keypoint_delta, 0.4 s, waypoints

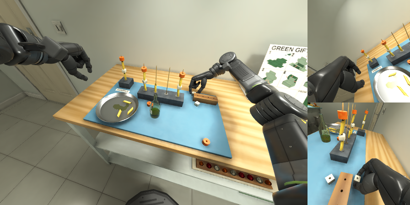R 249 380 477, -16 93 -34, -90 0 44, 7, tips 15 32 124, 15 63 125, 7 44 73, -10 40 65, -22 39 59. L -231 183 329, 1 94 34, -14 34 -93, 10, tips 15 -29 125, 15 -64 126, 6 -44 74, -10 -40 66, -22 -39 59. Base. Head -8 35. Camera 408, 2 70 71, 100 -2 0

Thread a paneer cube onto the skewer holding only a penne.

R500480500493501504506501498t500505499i501495499m500500497r500500497l501501497 L500500500499501496501498504t500500500i500500500m500500500r500500499l500500500 B500500500
